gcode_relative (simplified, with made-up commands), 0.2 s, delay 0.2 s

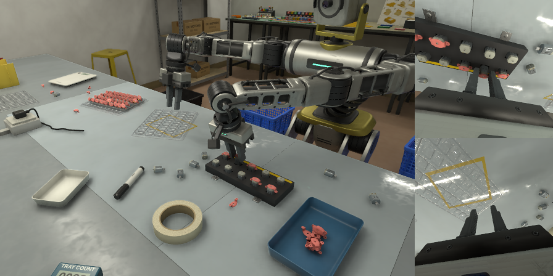R 447 -378 110, 18 0 -98, 0 100 0, 31. L 495 -54 56, -34 0 -94, 0 -100 0, 23. Base. Camera 1046 352 486, -64 -60 -48, -68 73 -2

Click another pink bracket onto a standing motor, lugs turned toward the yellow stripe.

T2 G91 G1 X-0.5 Y0.3 Z-4.7 A0.0 B0.0 C0.0 S0.0
